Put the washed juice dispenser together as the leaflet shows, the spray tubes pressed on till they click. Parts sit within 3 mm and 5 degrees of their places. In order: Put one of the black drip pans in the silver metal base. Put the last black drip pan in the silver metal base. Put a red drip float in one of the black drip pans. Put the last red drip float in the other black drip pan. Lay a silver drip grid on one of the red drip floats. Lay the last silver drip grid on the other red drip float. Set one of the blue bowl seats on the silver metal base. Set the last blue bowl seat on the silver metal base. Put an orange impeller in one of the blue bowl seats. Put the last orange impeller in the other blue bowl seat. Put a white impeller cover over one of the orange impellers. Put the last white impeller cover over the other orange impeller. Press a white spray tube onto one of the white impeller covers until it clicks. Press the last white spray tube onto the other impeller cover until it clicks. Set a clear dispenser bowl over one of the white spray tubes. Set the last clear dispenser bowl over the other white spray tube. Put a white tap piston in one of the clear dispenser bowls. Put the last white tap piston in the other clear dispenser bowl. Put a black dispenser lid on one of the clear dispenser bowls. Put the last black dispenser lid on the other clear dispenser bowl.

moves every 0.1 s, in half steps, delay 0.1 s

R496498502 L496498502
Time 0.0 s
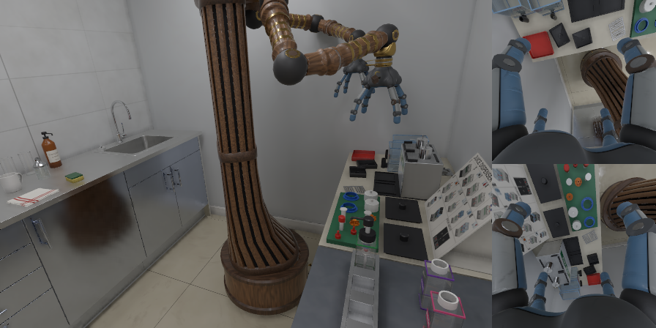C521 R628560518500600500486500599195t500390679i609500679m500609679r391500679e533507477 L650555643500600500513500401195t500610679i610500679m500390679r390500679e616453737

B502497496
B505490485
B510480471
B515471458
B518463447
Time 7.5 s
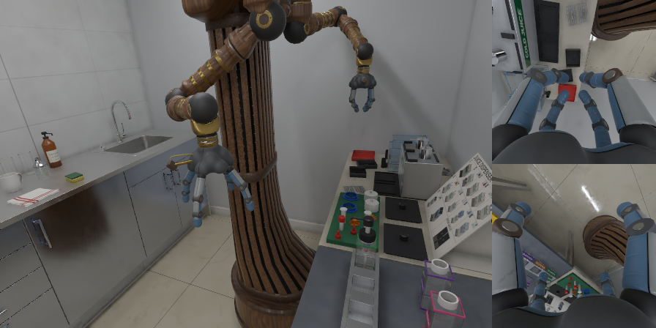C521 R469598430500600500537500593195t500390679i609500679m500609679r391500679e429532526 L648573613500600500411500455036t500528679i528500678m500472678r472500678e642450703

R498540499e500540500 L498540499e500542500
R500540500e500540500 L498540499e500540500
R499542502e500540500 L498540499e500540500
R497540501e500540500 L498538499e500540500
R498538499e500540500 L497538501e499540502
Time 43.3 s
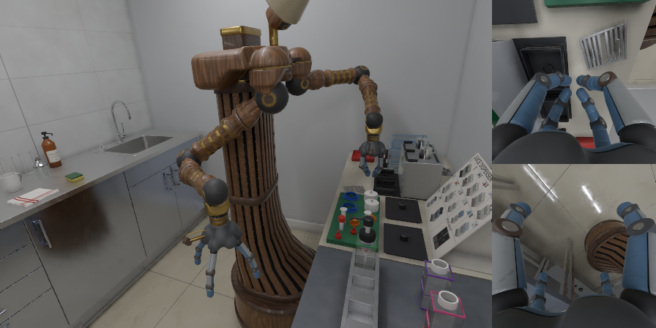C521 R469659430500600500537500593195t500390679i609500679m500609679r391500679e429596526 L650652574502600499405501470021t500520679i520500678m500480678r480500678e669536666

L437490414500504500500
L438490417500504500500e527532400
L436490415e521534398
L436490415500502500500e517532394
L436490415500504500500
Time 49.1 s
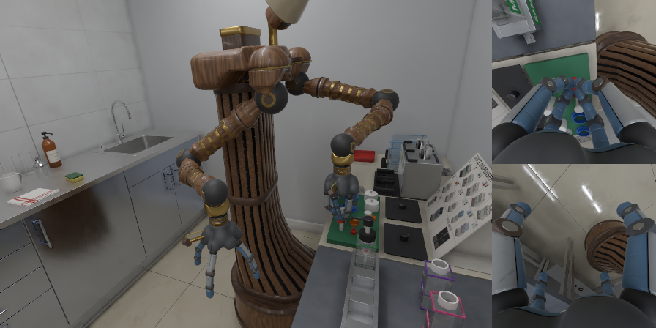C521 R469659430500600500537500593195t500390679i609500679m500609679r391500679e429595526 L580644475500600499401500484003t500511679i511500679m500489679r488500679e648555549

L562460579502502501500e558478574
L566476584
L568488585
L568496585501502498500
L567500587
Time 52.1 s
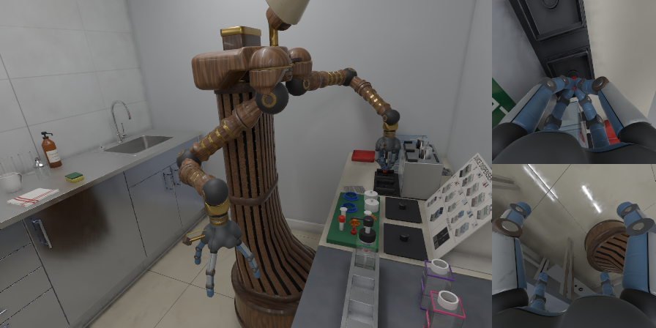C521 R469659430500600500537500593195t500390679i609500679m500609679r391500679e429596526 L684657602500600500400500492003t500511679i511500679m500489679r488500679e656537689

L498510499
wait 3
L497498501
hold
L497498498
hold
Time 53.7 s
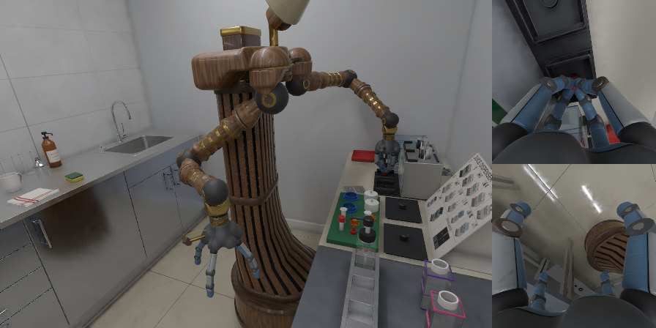C521 R469659430500600500537500593195t500390679i609500679m500609679r391500679e429596526 L684661602501600499400501492003t500511679i511500679m500489679r488500679e655540690

L499514502
hold
L498500499
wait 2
Lt500494497i491501495m500509495r509499495
Lt500498499i497500499m500503499r503500499
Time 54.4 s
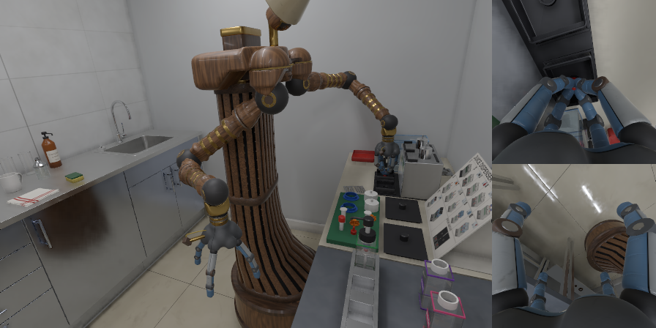C521 R469659430500600500537500593195t500390679i609500679m500609679r391500679e429596526 L684663602502600498400502492003t500511679i511500679m500489679r488500679e655542689

Lt500501500i501500500m500499500r499500500
Lt500501500i501500500m500499500r499500500
Lt500502499i502500499m500498499r498500499
Lt500502499i502500499m500498499r498500499
Lt500504500i504500500m500496500r496500500
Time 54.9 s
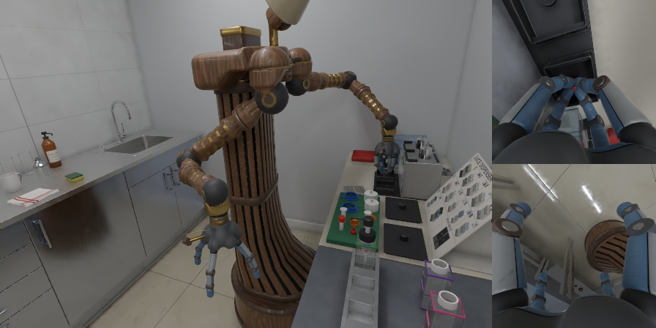C521 R469659430500600500537500593195t500390679i609500679m500609679r391500679e429596526 L684663602502600498400502492007t500514679i514500679m500487679r487500679e655542689

Lm500496500
hold
Li501500500
L497496501t500502500i502500500m500498500r498500500
L497482501e495494509
L496466502t500501500i501500500m500499500r499500500
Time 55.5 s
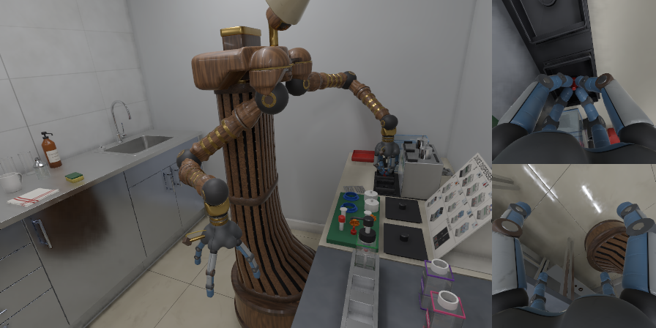C521 R469659430500600500537500593195t500390679i609500679m500609679r391500679e429596526 L684662602502600498400501492016t500518679i518500679m500482679r482500679e655541690

L491456504500502500500t500499500
L485452502500504500500t500499500i499500500m500501500r501500500
L481460489500506500500
L475472471500510500500
L458482445498518499500
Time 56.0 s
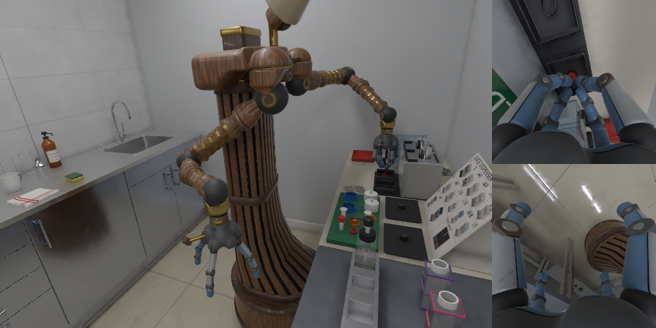C521 R469659430500600500537500593195t500390679i609500679m500609679r391500679e429596526 L681652601502600498400502495016t500518679i518500679m500482679r482500679e654535692

L446484423498522499500
L439488415500524500500e539510442
L436490413500524500500e541514436
L436492413498524499500e539516430
L437492414498526499500e539514423
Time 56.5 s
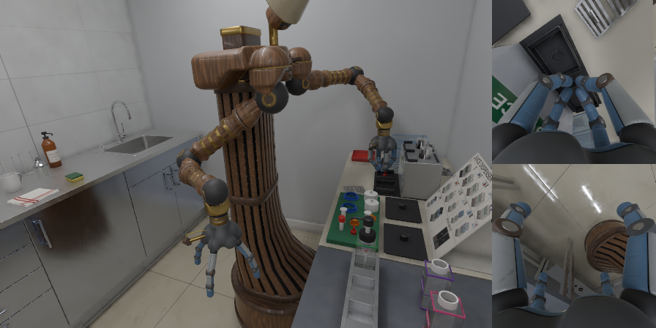C521 R469659430500600500537500593195t500390679i609500679m500609679r391500679e429596526 L667648581502600497401503515016t500518679i518500679m500482679r482500679e663535678

L437492414498524499500e537514418
L436494413498524499500e535514409
L436492413498526499500e531514405
L436492415498524499500e526514401
L436494415498524499500e521518398
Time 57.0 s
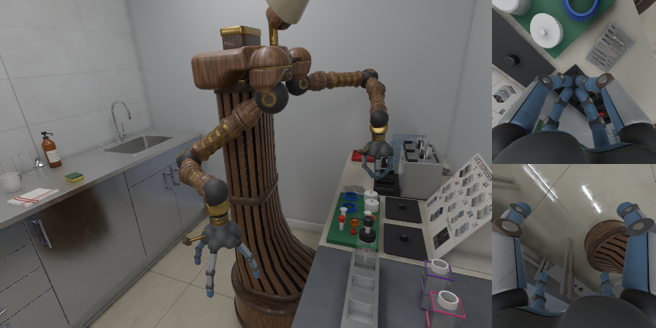C521 R469659430500600500537500593195t500390679i609500679m500609679r391500679e429596526 L648646554503600495409504541016t500518679i518500679m500482679r483500679e675540647

L437494414498526499500
L437492414497524498500
L436492415497524498500
L438492417498524499500
L438494417498524499500e492512393
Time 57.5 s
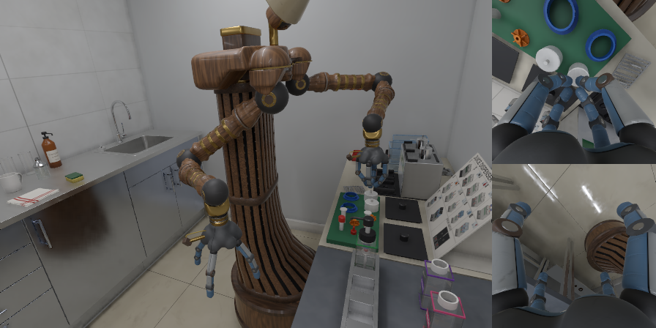C521 R469659430500600500537500593195t500390679i609500679m500609679r391500679e429596526 L630644529503600494421506561016t500518679i518500679m500482679r483500679e677543616

L438494417498526499500e485516393
L438492417497526498500
L436492415497524498500
L436494415498524499500
L438496417498524499500
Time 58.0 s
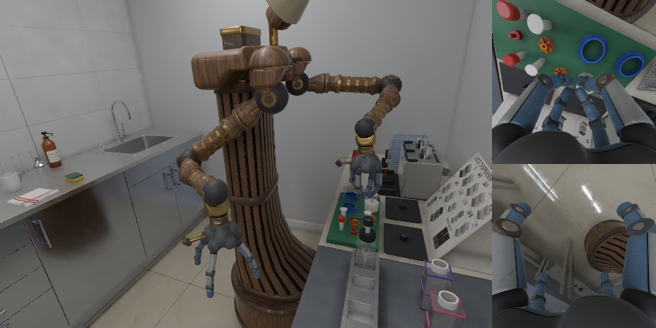C521 R469659430500600500537500593195t500390679i609500679m500609679r391500679e429596526 L613643504503600492438508578016t500518679i518500679m500482679r483500679e671545586

L439498415497524498500
L438504417496524500500
L439510419497524501500e455516420
L449522430497522498500e454522428
L458534445497520498500e458528442
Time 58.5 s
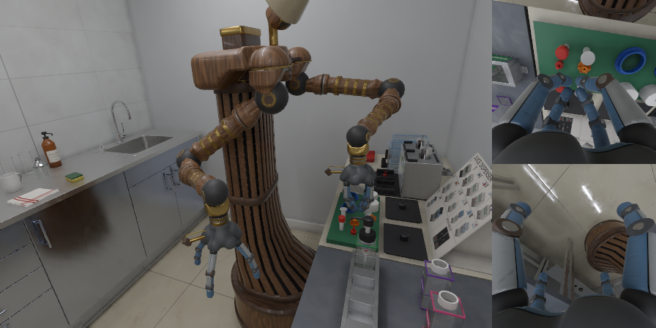C521 R469659430500600500537500593195t500390679i609500679m500609679r391500679e429596526 L596645480502600491459509591016t500518679i518500679m500482679r483500679e658548561

L476538470497514501500
L493534491497506501500
L501522503
L500510504
L501504503498500499500
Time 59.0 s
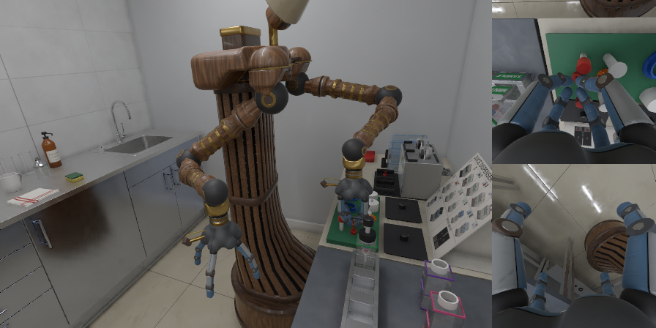C521 R469659430500600500537500593195t500390679i609500679m500609679r391500679e429596526 L591653474501600490467510594016t500518679i518500679m500482679r483500679e655552557

hold
hold
hold
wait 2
L500498504
hold
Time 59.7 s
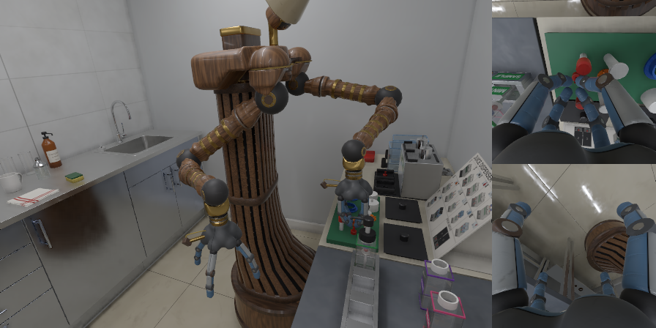C521 R469659430500600500537500593195t500390679i609500679m500609679r391500679e429596526 L591654474502599490467510594016t500518679i518500679m500482679r483500679e655553557

hold
hold
L501508503
L501516503
L501522503
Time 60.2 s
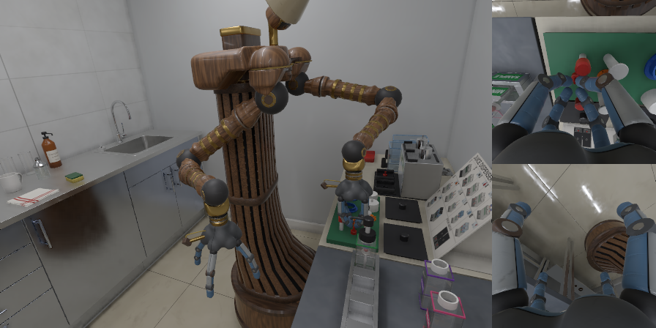C521 R469659430500600500537500593195t500390679i609500679m500609679r391500679e429596526 L592655474502599490467510594016t500518679i518500679m500482679r483500679e655553557

L498524503
L498520503
L499510502
L499502502
hold
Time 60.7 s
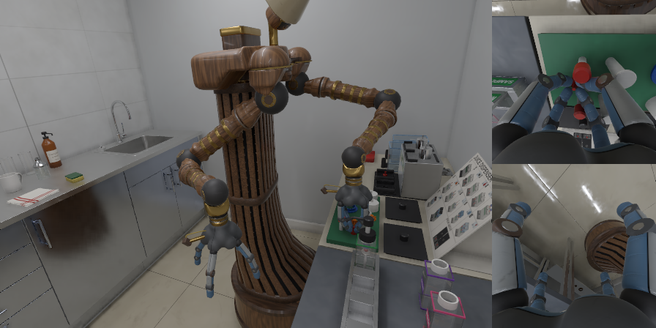C521 R469659430500600500537500593195t500390679i609500679m500609679r391500679e429596526 L592660474502599490467510594016t500518679i518500679m500482679r483500679e654556557

Lt500497500i497500500m500502500r503500500
Lt500495500i495500500m500505500r505500500
Lt500495500i495500500
Lt500495500i494500500m500505500r505500500
Lt500495500i494500500m500505500r505500500
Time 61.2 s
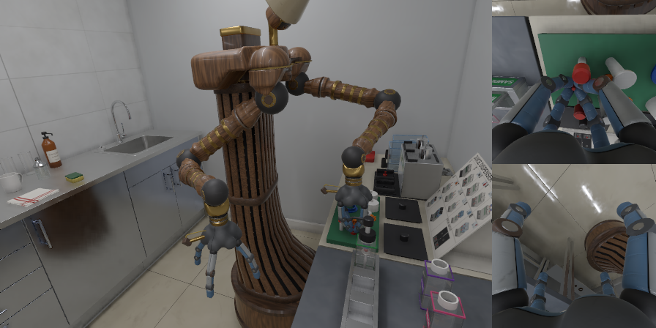C521 R469659430500600500537500593195t500390679i609500679m500609679r391500679e429596526 L592660474502599490467510594007t500513679i514500679m500486679r486500679e654556557

Lt500498500i493500500m500501500r506500500
Lt500497498i495500497m500505497r505500497
Lt500494496i490500493m500509494r509500494
Lt500491494i486500490m500514492r513500491
Lm500512493
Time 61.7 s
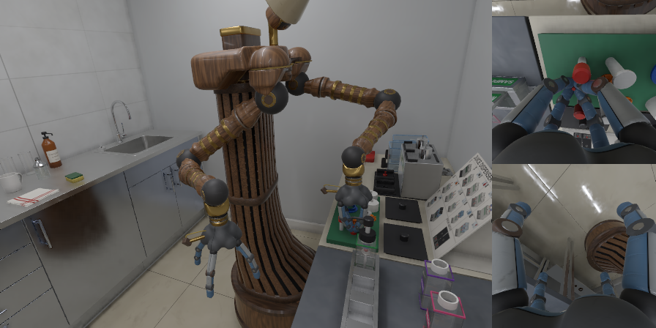C521 R469659430500600500537500593195t500390679i609500679m500609679r391500679e429596526 L592660474502599490467510594004t500511679i512500680m500488679r488500680e654556557

hold
Lr513499492
hold
hold
L499484502
L499470502
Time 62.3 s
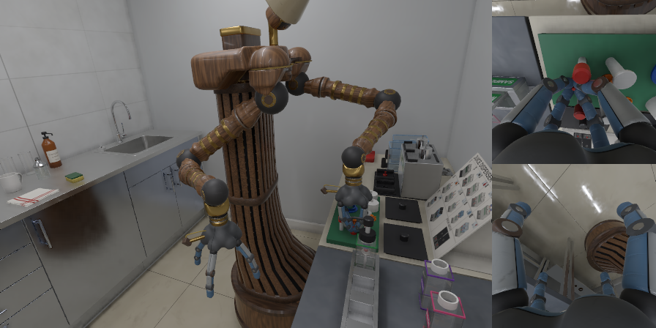C521 R469659430500600500537500593195t500390679i609500679m500609679r391500679e429596526 L592660474502599490467510594003t500511679i512500680m500488679r488501679e654556557

L499462502
L500460504
L507450511500498500500
L516442521500496500500
L532446544500496500500
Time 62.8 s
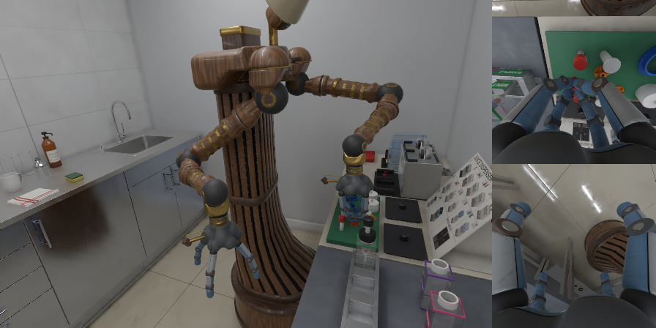C521 R469659430500600500537500593195t500390679i609500679m500609679r391500679e429596526 L593648476502599489466511593003t500511679i512499680m500488679r488501679e656549559

L548454564500496500500e544472566
L560468575502494501500e546480579
L563482582502494501500e541486583
L563494582500494500500t500493496i486502491r513498492
L561500581500494500500
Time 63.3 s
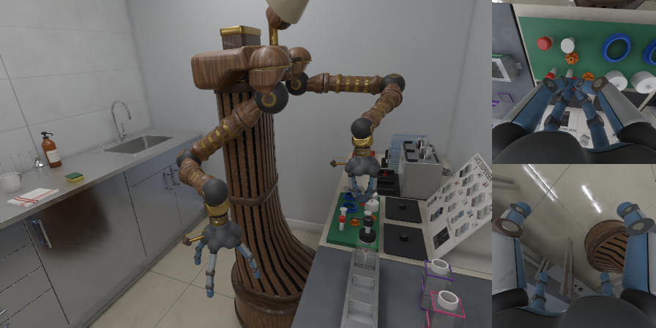C521 R469659430500600500537500593195t500390679i609500679m500609679r391500679e429595526 L608639494502599489461511591003t500511679i512499680m500488679r488501679e668542578

L563504582503494499500
L563506582503494499500
L564506580502494501500
L564506580500494500500e515494600
L563508582501494498500e510494597
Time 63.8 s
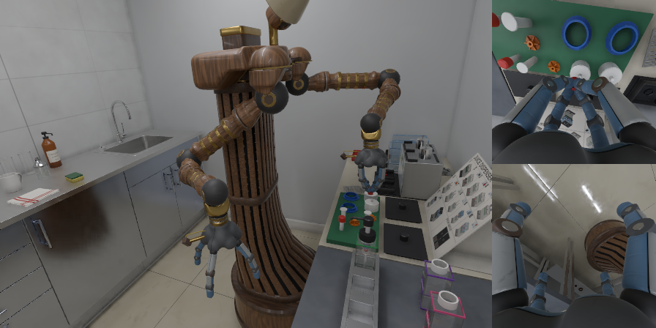C521 R469659430500600500537500593195t500390679i609500679m500609679r391500679e429595526 L628640519503599489455511589003t500511679i512500680m500488679r488500679e677538611

L563508582503494499500e505490596
L563506582502494501500e500484598
L561506581500494500500e496480597
L561508581500494500500e490484594
L564508580501494498500e487488592
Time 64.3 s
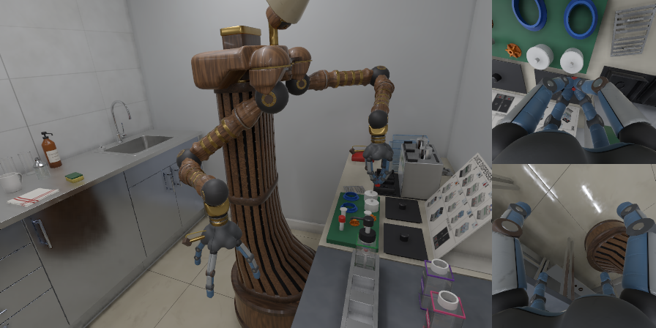C521 R469659430500600500537500593195t500390679i609500679m500609679r391500679e429595526 L644643539503599490451510586003t500511679i512500680m500488679r488500679e677535634

L564510580501494498500
L561514581502494501500
L561522578502494501500
L558530574501494498500
L544542559501494498500
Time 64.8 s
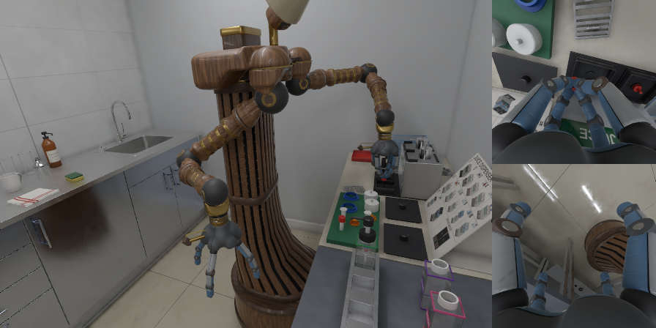C521 R469659430500600500537500593195t500390679i609500679m500609679r391500679e429596526 L663649563504600491446510583003t500511679i512500680m500488679r488500679e671532662

L530548539
L514544520500498500500
L503534507
L497520501
L497508501
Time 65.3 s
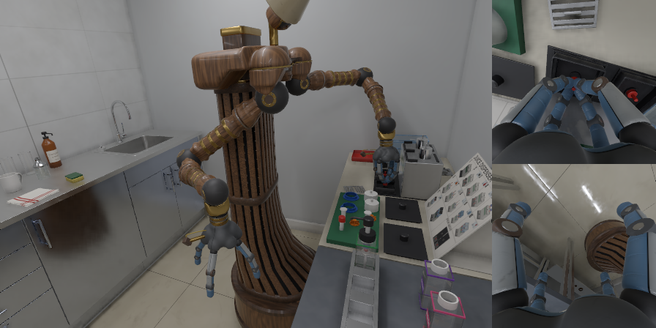C521 R469659430500600500537500593195t500390679i609500679m500609679r391500679e429596526 L668659568503600491444510582003t500511679i512500680m500488679r488500679e669537665

hold
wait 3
L498500499
hold
Li484501491m501511494
hold
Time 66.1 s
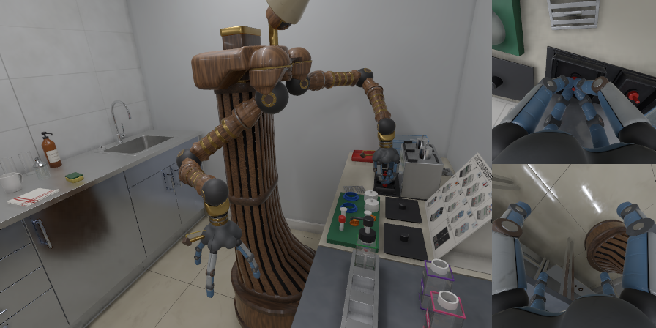C521 R469659430500600500537500593195t500390679i609500679m500609679r391500679e429596526 L668660568504600491444510582003t500511679i512500680m500488679r488500679e669538665

hold
hold
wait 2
L500502500503500499500
L500508500505500499500
L498512499e502516492
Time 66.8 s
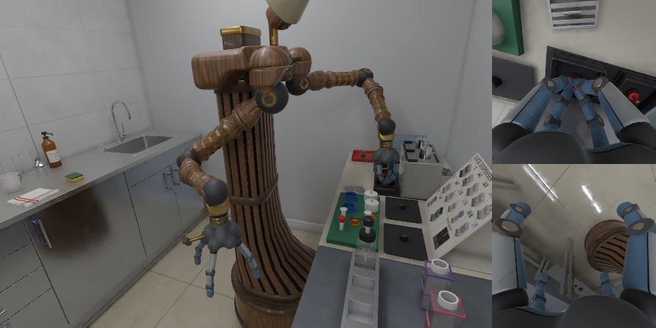C521 R469659430500600500537500593195t500390679i609500679m500609679r391500679e429596526 L668660568504600492444509582003t500511679i512500680m500488679r488500679e670538664

L498514499e499520497
Le500508500
hold
hold
hold
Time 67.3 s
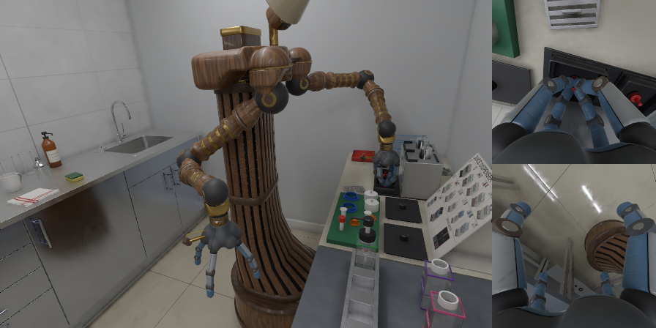C521 R469659430500600500537500593195t500390679i609500679m500609679r391500679e429596526 L668663568504600493444508582003t500511679i512500680m501488679r488500679e670541663

Lt500495498i488501493m500508496r509499495
L497500501t500498499i496500497m500503498r503500498
Lt500501500i501500500m500499500r499500500
Li502500500m500499500r499500500
Lt500502500m500498500r498500500
Lt500502500i503500500m500498500r498500500
Lt500504500i504500500m500496500r496500500
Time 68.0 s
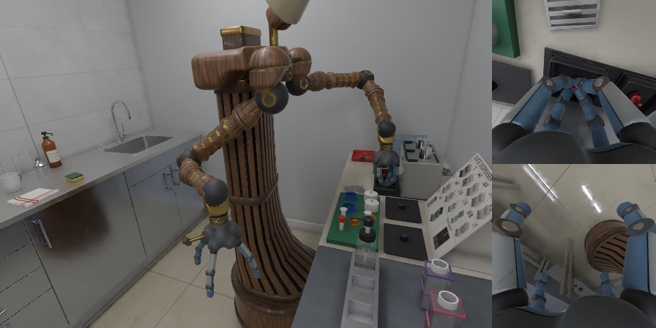C521 R469659430500600500537500593195t500390679i609500679m500609679r391500679e429596526 L668663568504600493444508582007t500513679i514500680m500486679r487500679e670541663

Li504500500m500497500r497500500
hold
hold
L499496502t500502500m500498500r498500500
L499484502i501500499
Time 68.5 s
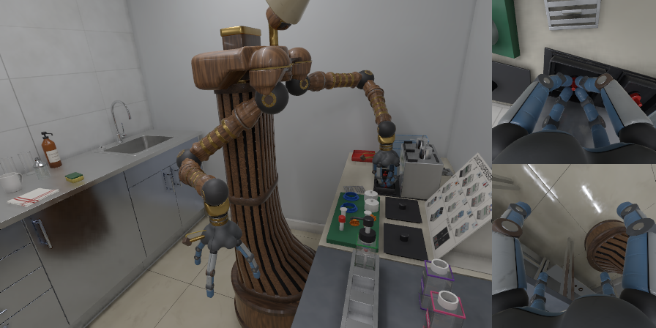C521 R469659430500600500537500593195t500390679i609500679m500609679r391500679e429596526 L668663568504600493444508582014t500517679i518500680m500483679r483500679e670541663

L498470503t500502500r498500500
L495458509t500504500i504500500m500496500r496500500
L492452514
L487460511502498501500i503500500
L475474506
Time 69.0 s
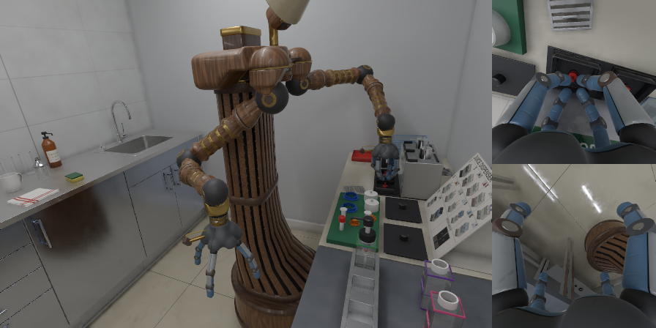C521 R469659430500600500537500593195t500390679i609500679m500609679r391500679e429596526 L666652570504600494443508582024t500522679i521500679m500478679r479500679e669532666

L453490505502498504500
L433500507
L438504507501500503500
L452504506501498503500
L450508505502498504500e501524498
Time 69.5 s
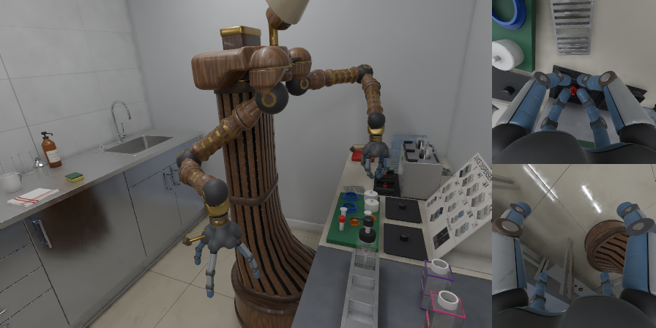C521 R469659430500600500537500593195t500390679i609500679m500609679r391500679e429596526 L653652571502600495442506581024t500522679i522500679m500478679r478500679e669533666

L440516506503498502500
L438526507503498502500
L447532508502498504500
L467532504
L487528502
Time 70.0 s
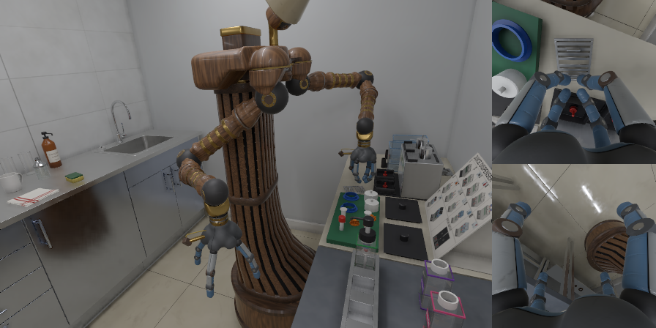C521 R469659430500600500537500593195t500390679i609500679m500609679r391500679e429596526 L638658573500600497440502580024t500522679i522500679m500478679r478500679e670541663

L496518502
L499510502
hold
hold
hold
L499514502
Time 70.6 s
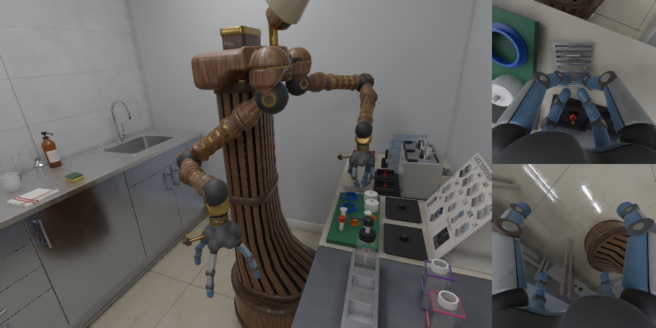C521 R469659430500600500537500593195t500390679i609500679m500609679r391500679e429596526 L638662573500600497440502580024t500522679i522500679m500478679r478500679e670545662

L499528502
L499528502
L499520502
hold
Lt500497500i497500500m500503500r502500500
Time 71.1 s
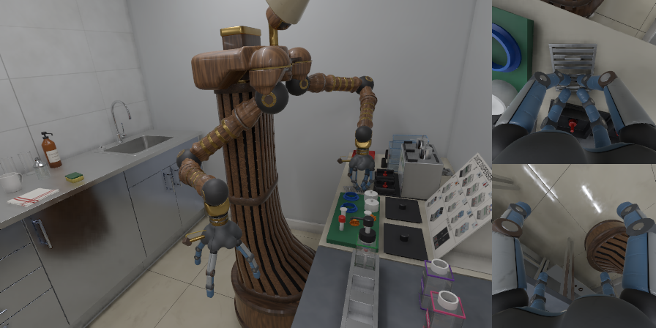C521 R469659430500600500537500593195t500390679i609500679m500609679r391500679e429596526 L638668573499600497440502580024t500521679i522500679m500478679r479500679e670549661

Lt500496500i495500500m500505500r504500500
Lt500496500r504500500
L500502500t500496500i495500500m500505500r504500500
Lt500496500i495500500m500505500r504500500
Lt500496501i495500500m500505500r504500501
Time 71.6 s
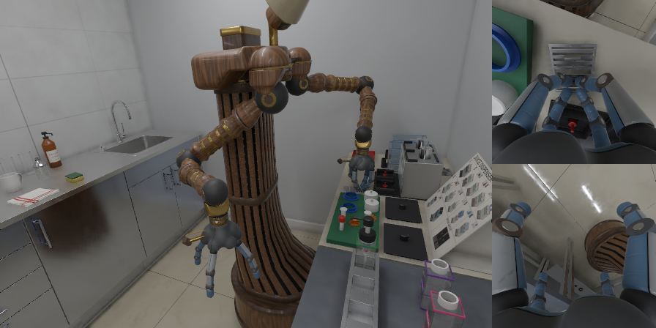C521 R469659430500600500537500593195t500390679i609500679m500609679r391500679e429596526 L638668573500600497440502580014t500516678i517500679m500482679r483500679e670549661

Lt500500501i494500499m500500499r505500500
Lt500497498i495500497m500506497r505500497
Lt500490493i485500490m500517489r515500490
Lt500483489i476499483m500527483r524501483
Lt500482488i474499482m502528482r526502482
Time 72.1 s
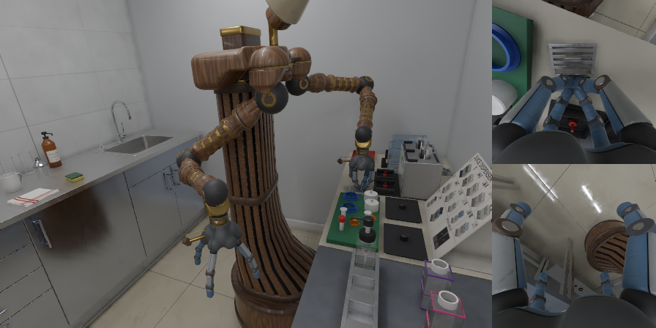C521 R469659430500600500537500593195t500390679i609500679m500609679r391500679e429596526 L638668573500600497440502580007t500513678i512501678m499486678r487499678e670549661

Li475498483m502526483
hold
Lm503525483r524503483
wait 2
L499492502500498500500
L499484502500496500500e498496508
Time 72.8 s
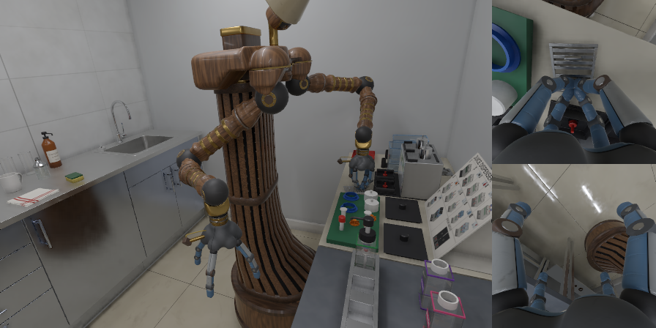C521 R469659430500600500537500593195t500390679i609500679m500609679r391500679e429596526 L638668573499600497440502580004t500512677i511501677m499488677r488499677e670549661

L500476500500486500500e495498516
L503470502500476500500i476497483m504525483r524504483
L512468503500470500500
L518468501500466500500
L524470503500466500500
